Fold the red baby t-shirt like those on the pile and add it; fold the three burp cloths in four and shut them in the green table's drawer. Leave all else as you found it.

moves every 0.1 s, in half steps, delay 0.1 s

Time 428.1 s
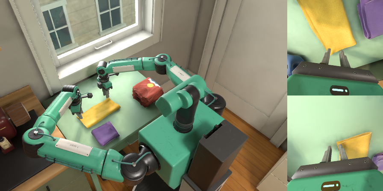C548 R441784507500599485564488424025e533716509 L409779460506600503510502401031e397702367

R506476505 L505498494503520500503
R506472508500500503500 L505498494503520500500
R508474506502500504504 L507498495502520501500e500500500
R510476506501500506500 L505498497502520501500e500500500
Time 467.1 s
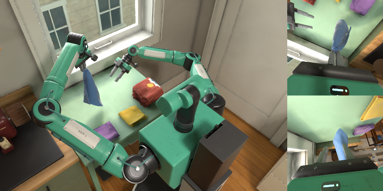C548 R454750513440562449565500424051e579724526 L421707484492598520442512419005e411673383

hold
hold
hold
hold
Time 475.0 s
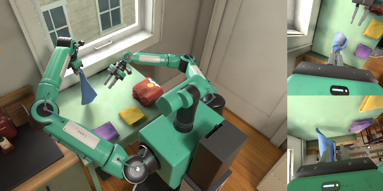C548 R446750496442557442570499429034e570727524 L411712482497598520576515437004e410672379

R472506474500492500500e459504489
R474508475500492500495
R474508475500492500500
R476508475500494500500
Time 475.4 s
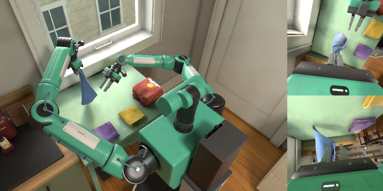C548 R440752491445557439574500433029e562727522 L411712482497598520576515437004e410672379

R486504483
hold
hold
hold
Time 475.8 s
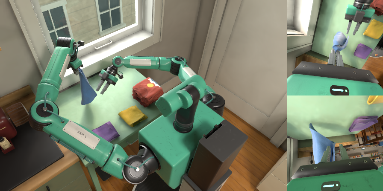C548 R435754487447558437576500436030e557729521 L411712482497598520576515437004e410672379

hold
hold
R502498501
hold
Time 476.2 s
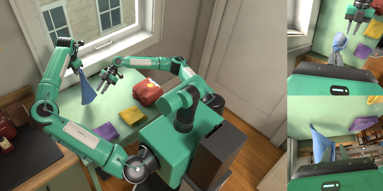C548 R435754487447558437576500435030e557729521 L411712482497598520576515437004e410672379

hold
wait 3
R496500492
R492504485
R490506481500498500500
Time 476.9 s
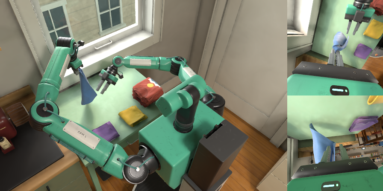C548 R435754487447557437576500435030e557729521 L411712482497598520576515437004e410672379

R490504481
R490504481
R490504484
R490504484e487500494
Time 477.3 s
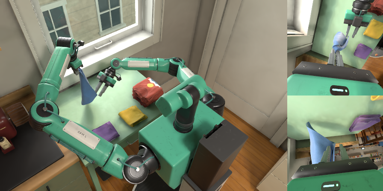C548 R432755483448557437577500436030e554730519 L411712482497598520576515437004e410672379

R490504484500500500490e484496494
R492502491e487502494
R494500498500500500488
R497498503
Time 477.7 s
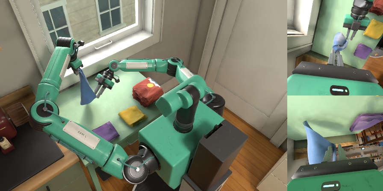C548 R430756480448558437577500436020e551729518 L411712482497598520576515437004e410672379

R497498503502500501495
R496498505502502501495
R496496502
R499496502500500500500
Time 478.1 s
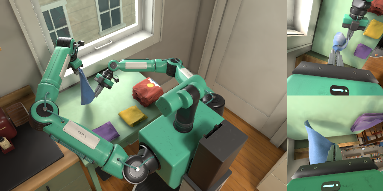C548 R429757481448558437577500436003e551729518 L411712482497598520576515437004e410672379

hold
hold
hold
hold
hold
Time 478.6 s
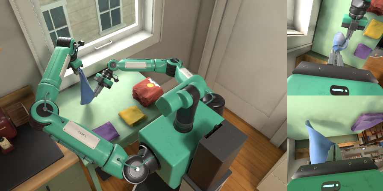C548 R428756481448558437577500436003e550729518 L411712482497598520576515437004e410672379

hold
hold
R504496501501500498500 L501498496500496500500
R507494504504502495500 L498498493500494500500
R509492505508502494500 L496498492498494499500
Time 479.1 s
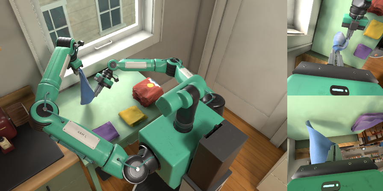C548 R429756482448559438577500436003e550729518 L410712482497598520577515438004e410672378

R510490506508502494500 L496498492498494499500
R512490507508502491500 L496500492498494499500
R511490509508502491500 L496500492498494499500
R509486508509502492500 L495500491498492499500
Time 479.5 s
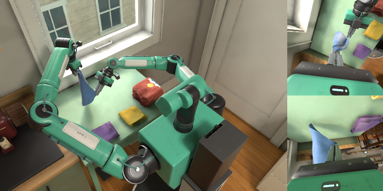C548 R431754483451565442575499434003e551724519 L409712480497598518580513442004e410672377

R511488509511502491500 L496500489498492499500
R512486510512502489500 L496500489497492497500
R512486510512502489500 L496500489497492497500
R514484509512502489500e493464496 L496502489497492497500e499504504
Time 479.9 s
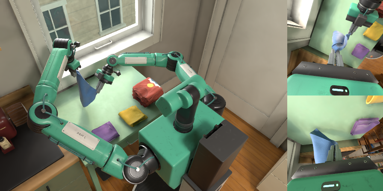C548 R432752486455573448574499433003e550718519 L408712478498599516584511447004e409672376

R512484507512502489500e491462495 L496504489498490499500e502498501
R511482509512502489500 L495504488498490499500
R511482509512502486500 L495502488497490497500
R512482510512502486500 L495504488497490497500
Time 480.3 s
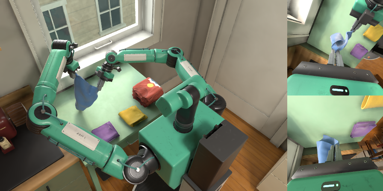C548 R435749488461581456573498432003e549710518 L406713476498599515587509452004e409671375

R512482510513502487500 L496506489497490497500
R512482510513502487500 L496506489497490497500
R512480510513504487500 L498504490497490497500
R511480509513504487500 L499504489497490497500
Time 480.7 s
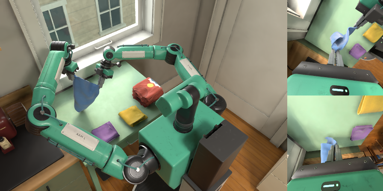C548 R437745490468588464572497430003e547703517 L405715474499599512591506459004e409672374

R509478511513502487500 L499506489497490497500
R509478511513502487500 L497506487497490497500
R509478511513502487500e483466483 L498506490497490497500
R511480509513502487500 L498506490498488499500
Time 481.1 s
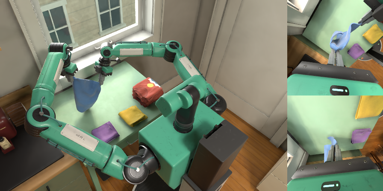C548 R438741493476593473570497429003e545697514 L404717472500600510594503466004e408672373

R511478509513504487500 L499506489498490499500
R508478509513504487500 L501506490497490497500
R506478508513502487500 L501508490496490499500
R508478509513502487500 L499508492496490499500
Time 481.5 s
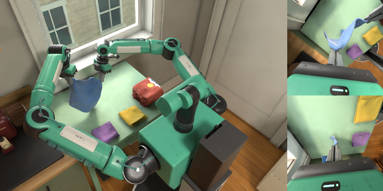C548 R440736495485597483568498427003e542690511 L403719470501600508596501474004e407673372

R509480508512502489500 L501508493497490497500
R509478508512502489500 L501508493498492499500
R508478506512502489500 L504508493498492499500
R505480507511502491500 L504506493498492499500
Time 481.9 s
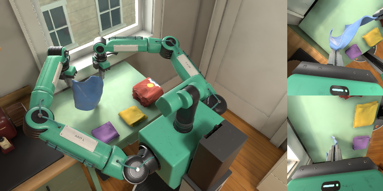C548 R441732497493599492567498426003e538685507 L403721468502600506598499480004e407673371

R505480507511502491500 L502506494498492499500
R506482505509502492500 L502506494498492499500
R505482504509502492500 L502506494497492497500
R505482504509502492500 L504506495497494497500
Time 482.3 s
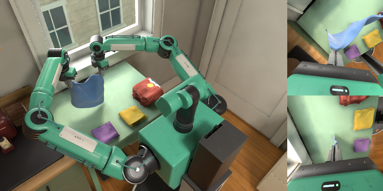C548 R442728498500600499566499425003e535681503 L403723467503600505599498486004e406674371

R505484504506502492500e483486480 L504504495498494499500
R505486504506502492500 L504504495498494499500
R503488503507502495500 L504504495
L504502498500498500500
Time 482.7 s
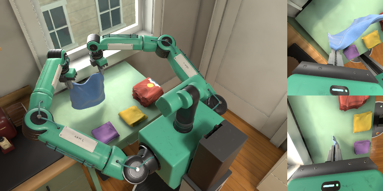C548 R442726499506600504565499424003e532677499 L403724466504600504599496490004e406674371

R504496501
R504498501500500500500
hold
hold
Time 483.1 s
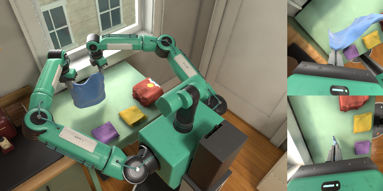C548 R442725499507600506564500423003e532677499 L403725466504600504600496491004e406675370

hold
hold
L504498501
hold
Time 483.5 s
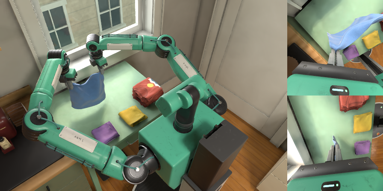C548 R442725499507600506564500423003e532677499 L403725466504600504600496491004e406675370

hold
hold
hold
hold
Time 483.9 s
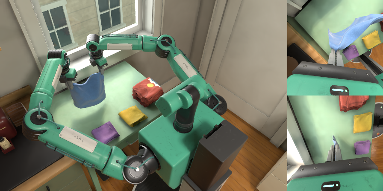C548 R442725499507600506564500423003e532677499 L403725466504600504600496491004e406675371

hold
hold
hold
hold
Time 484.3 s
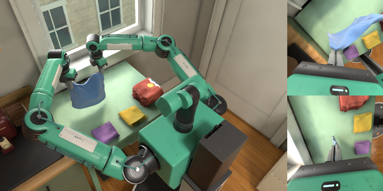C548 R442725499507600506564500423003e532677499 L403725466504600504600496491004e406675371

hold
hold
hold
hold
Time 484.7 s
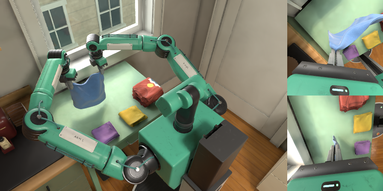C548 R442725499507600506564500423003e532677499 L403725466504600504600496491004e406675371

hold
hold
hold
hold
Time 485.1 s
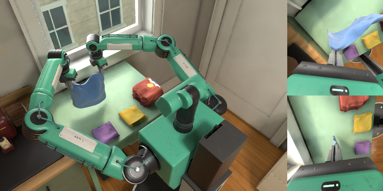C548 R442725499507600506564500423003e532677499 L403725466504600504600496491004e406675371

hold
hold
hold
hold
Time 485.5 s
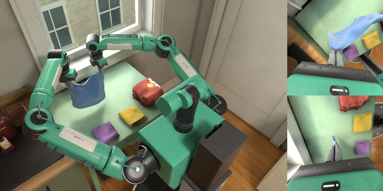C548 R442725499507600506564500423003e532677499 L403725466504600504600496491004e406675371

hold
hold
hold
hold
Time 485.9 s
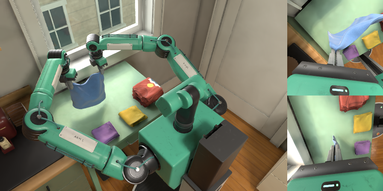C548 R442725499507600506564500423003e532677499 L403725466504600504600496491004e406675371

hold
hold
hold
hold
hold
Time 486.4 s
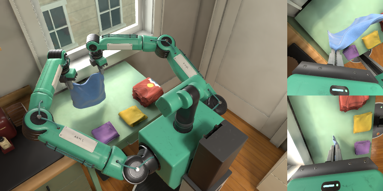C548 R442725499507600506564500423003e532677499 L403725466504600504600496491004e406675371

hold
hold
R508498494 L506496492496496499500
R513500490 L510496488494492498500
R516500487 L513496485493490499500
